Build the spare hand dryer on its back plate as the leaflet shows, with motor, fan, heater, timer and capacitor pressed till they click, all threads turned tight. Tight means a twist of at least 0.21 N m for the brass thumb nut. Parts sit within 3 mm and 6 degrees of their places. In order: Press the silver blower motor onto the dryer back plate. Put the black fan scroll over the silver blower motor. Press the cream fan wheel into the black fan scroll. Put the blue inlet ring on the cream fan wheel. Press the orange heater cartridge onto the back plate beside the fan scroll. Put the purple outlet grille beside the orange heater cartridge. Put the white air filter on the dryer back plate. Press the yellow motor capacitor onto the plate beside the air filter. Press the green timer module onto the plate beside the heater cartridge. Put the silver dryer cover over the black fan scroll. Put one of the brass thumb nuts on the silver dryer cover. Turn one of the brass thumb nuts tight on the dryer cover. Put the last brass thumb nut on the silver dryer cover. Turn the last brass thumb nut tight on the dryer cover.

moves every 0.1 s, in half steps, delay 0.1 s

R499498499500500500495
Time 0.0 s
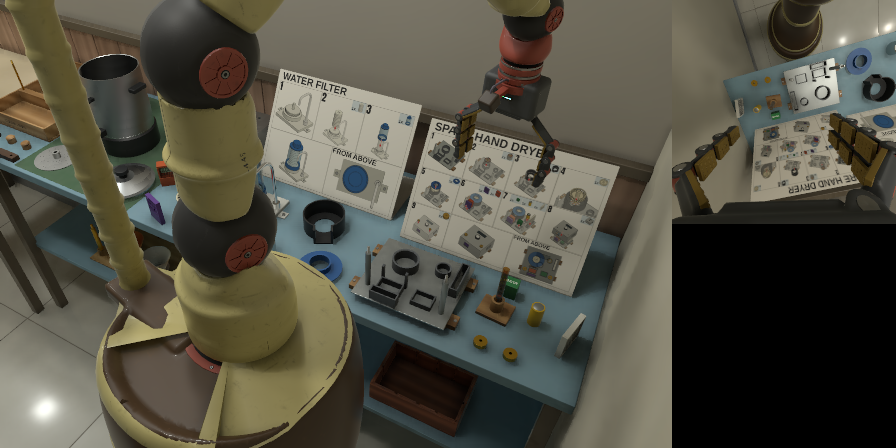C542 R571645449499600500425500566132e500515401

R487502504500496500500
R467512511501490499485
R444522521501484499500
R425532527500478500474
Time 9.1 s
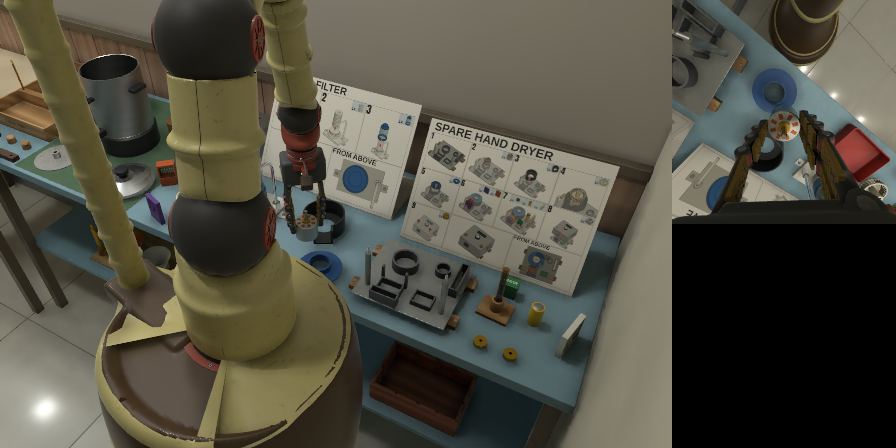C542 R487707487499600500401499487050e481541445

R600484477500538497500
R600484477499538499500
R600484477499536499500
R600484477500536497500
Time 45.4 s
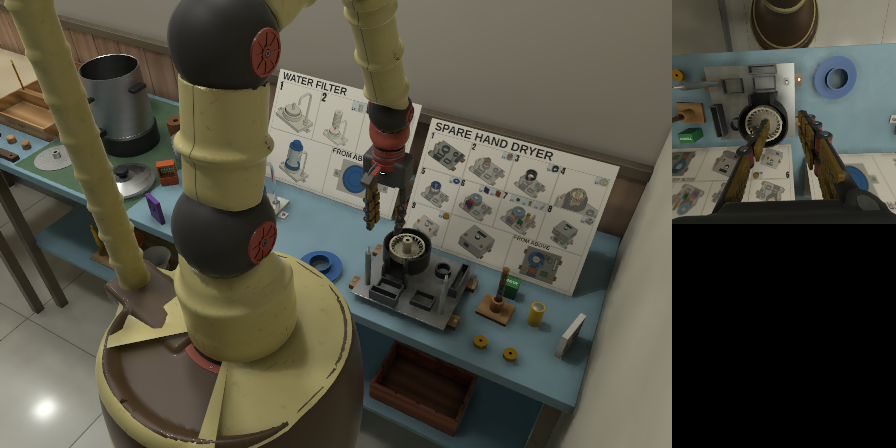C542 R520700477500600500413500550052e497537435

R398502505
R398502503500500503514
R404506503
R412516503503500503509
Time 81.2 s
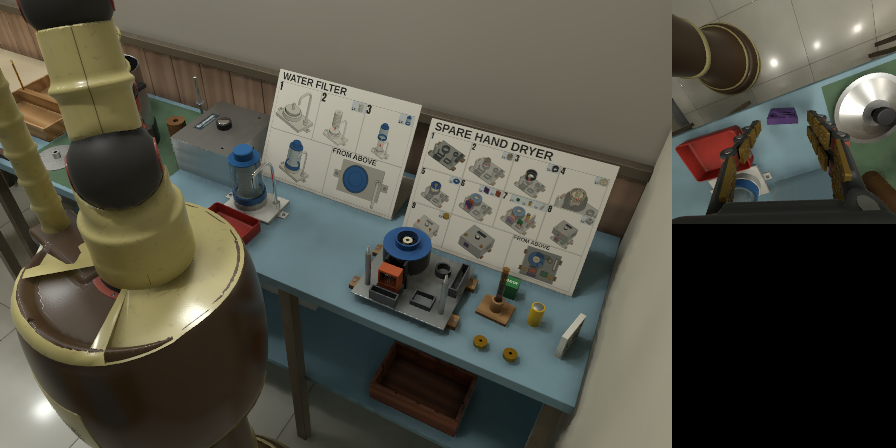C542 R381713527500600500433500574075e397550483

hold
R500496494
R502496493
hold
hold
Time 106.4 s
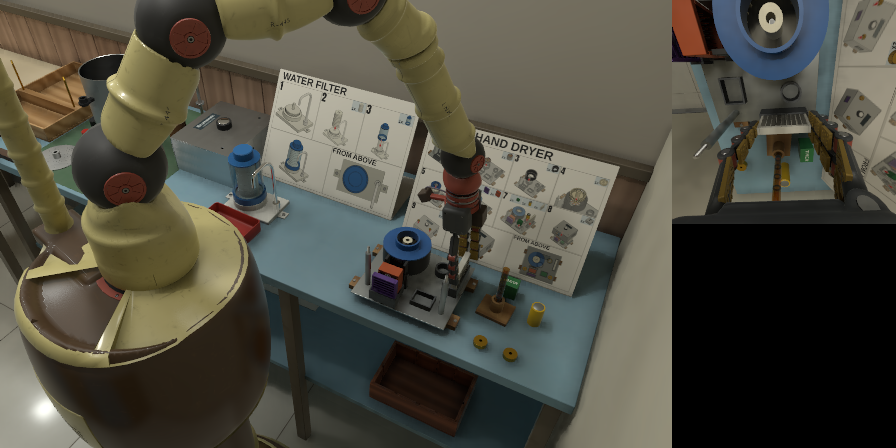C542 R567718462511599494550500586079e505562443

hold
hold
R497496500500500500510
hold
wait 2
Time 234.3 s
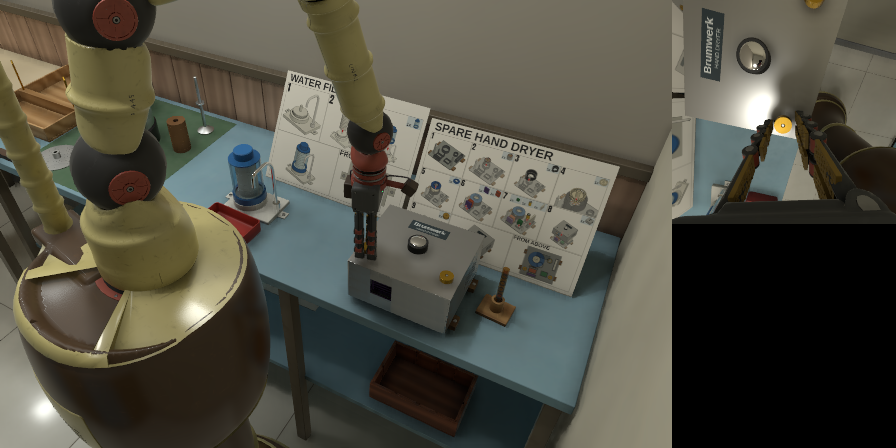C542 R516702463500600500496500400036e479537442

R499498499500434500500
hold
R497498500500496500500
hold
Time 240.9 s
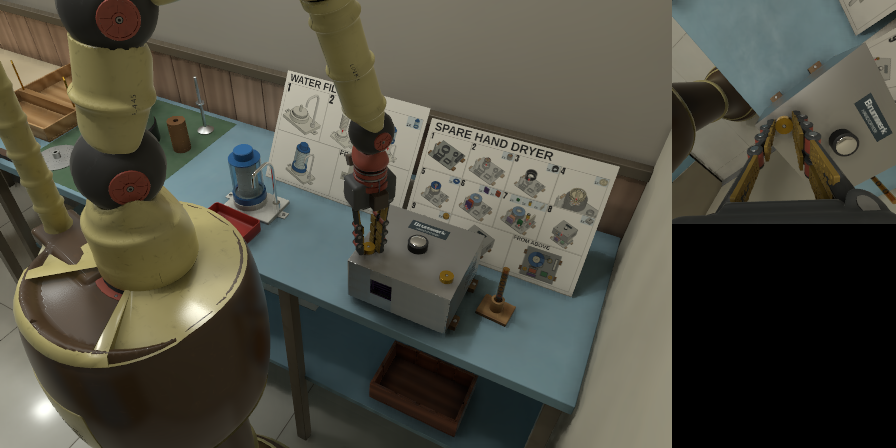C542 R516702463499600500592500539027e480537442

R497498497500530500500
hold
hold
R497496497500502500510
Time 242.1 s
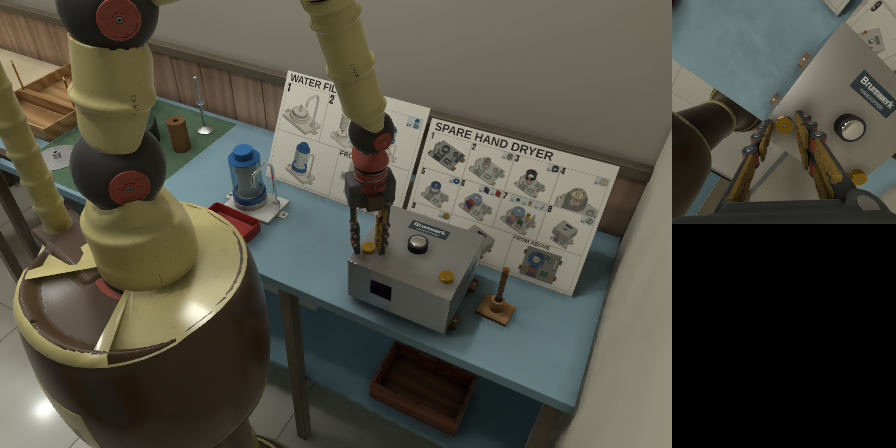C542 R516703463499600500598501518036e480537442

hold
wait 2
R499472499
R497444497500500500507
R492418494
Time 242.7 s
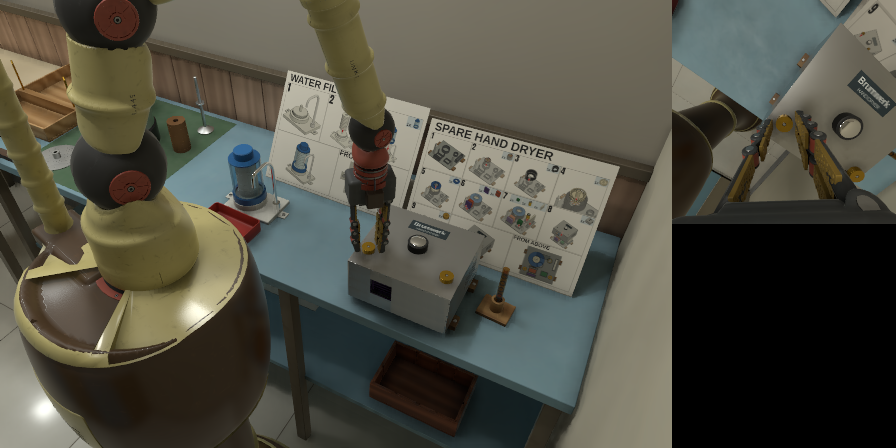C542 R516697463499600500598500518036e476533440

R484406491500500500530
R473404484
R463412479499500501540
R463426479499500501534
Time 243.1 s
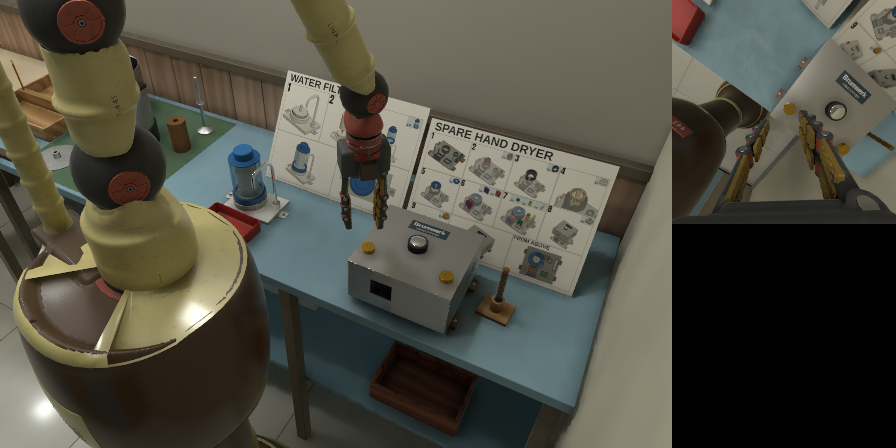C542 R511678460500600501598500518057e461521432

R468438483499500501533
R477454486
R485468489
R492482494
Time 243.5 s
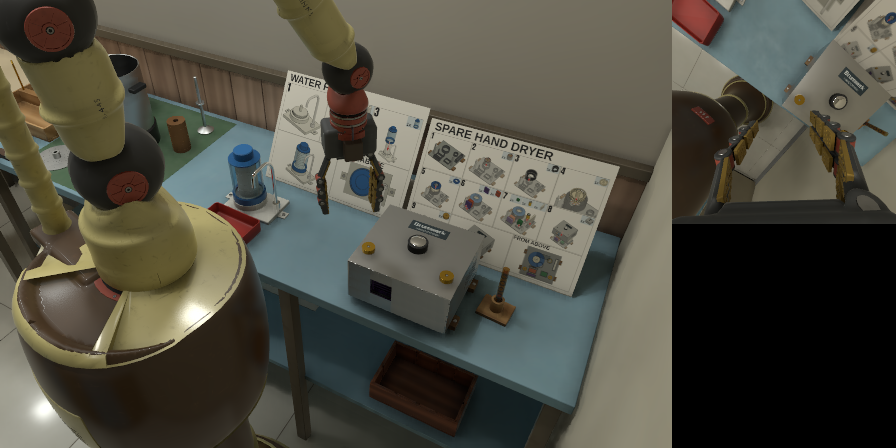C542 R506668457500600500598500518090e451515426

hold
hold
hold
hold
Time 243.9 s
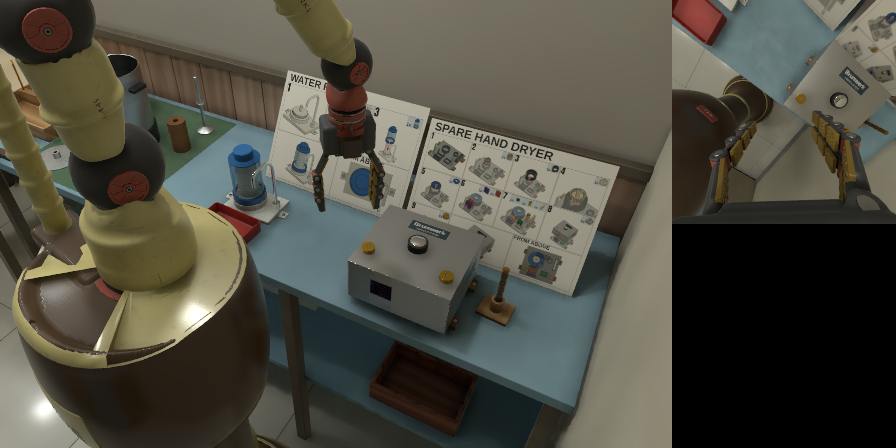C542 R505667457499600500598501518090e450515426

hold
hold
hold
hold
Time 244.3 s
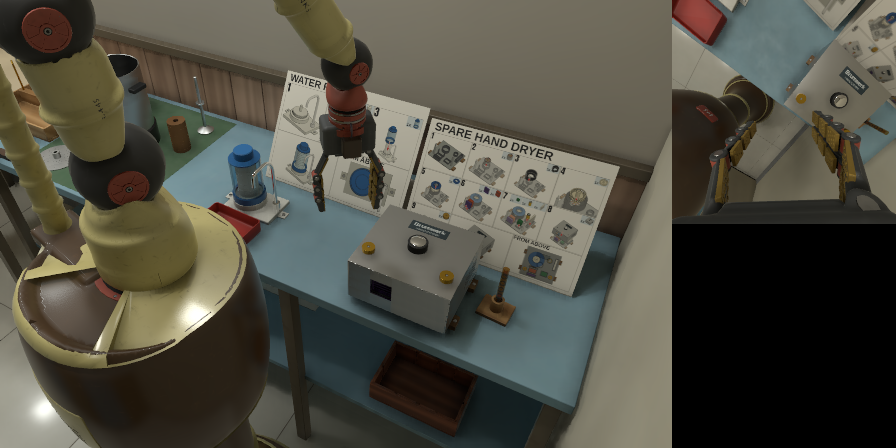C542 R505667457499600500598501518090e450515426

hold
hold
hold
hold
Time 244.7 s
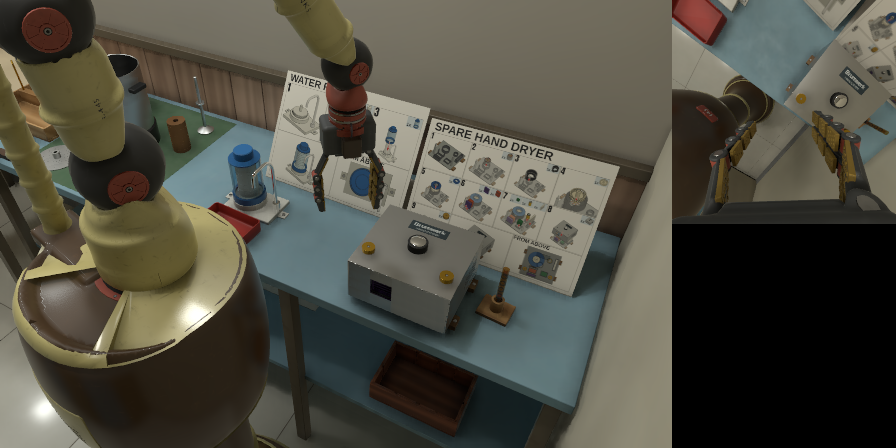C542 R505667457499600500598501518090e450515426

done
